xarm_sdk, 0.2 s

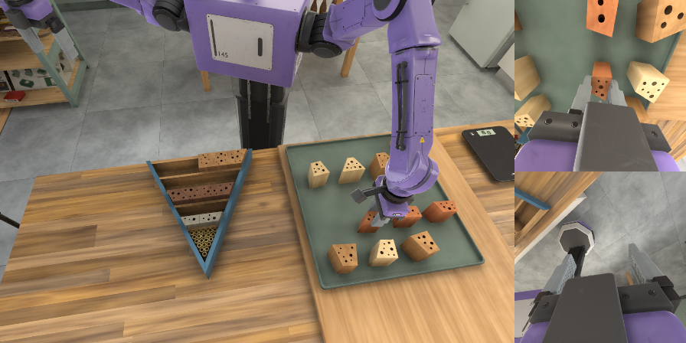R 388 -413 352, 0 0 -100, 0 -100 0, 94. L 473 482 102, 0 0 -100, 96 29 0, 31. Base. Camera 875 287 787, -53 -17 -83, -30 95 0
right.set_servo_cartesian([387.9, -412.8, 351.7, -180.0, -0.1, 0.1])
right.set_gripper_position(850)
left.set_servo_cartesian([473.1, 482.0, 102.2, -180.0, -0.1, 106.8])
left.set_gripper_position(280)
base.move(0.0, 0.0, 0.0)

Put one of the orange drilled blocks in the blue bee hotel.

right.set_servo_cartesian([387.9, -412.8, 351.8, -180.0, -0.1, 0.1])
left.set_servo_cartesian([473.3, 482.0, 124.1, -180.0, -0.2, 106.8])
left.set_gripper_position(5)
